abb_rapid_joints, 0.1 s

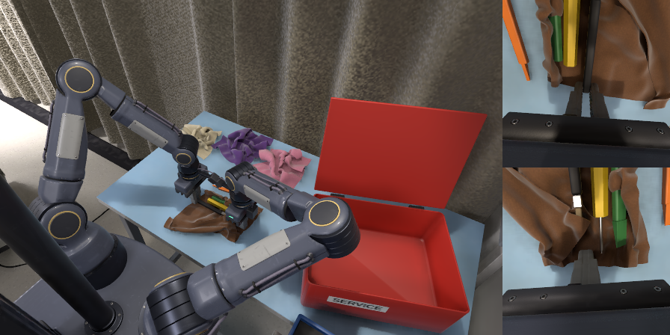R joints 29 56 58 114 -74 69 -20, 406 -116 14, 0 0 -100, 100 1 0, 0. L joints -7 41 18 112 -45 45 -30, 401 73 23, 1 0 -100, -100 -1 -1, 10. Torso joints 515. Base. Camera -66 -451 868, 59 38 -72, 54 -84 0
T_ROB_R: MoveAbsJ [28.6,56.1,57.9,114.2,-73.7,69.4,-19.6], vmax, fine, tool0;
T_ROB_R: g_MoveTo 0.0;
T_ROB_L: MoveAbsJ [-7.0,41.1,18.0,112.3,-45.4,45.5,-30.4], vmax, fine, tool0;
T_ROB_L: g_MoveTo 10.1;
Set_torso [514.9];
Set_base [0.0,0.0,0.0];

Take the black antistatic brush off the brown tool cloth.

T_ROB_R: MoveAbsJ [28.6,56.2,57.7,114.2,-73.9,69.4,-19.5], vmax, fine, tool0;
T_ROB_R: g_MoveTo 2.7;
T_ROB_L: MoveAbsJ [-5.8,40.1,17.9,112.9,-45.2,45.5,-31.7], vmax, fine, tool0;
T_ROB_L: g_MoveTo 7.5;
Set_base [0.1,0.0,0.0];
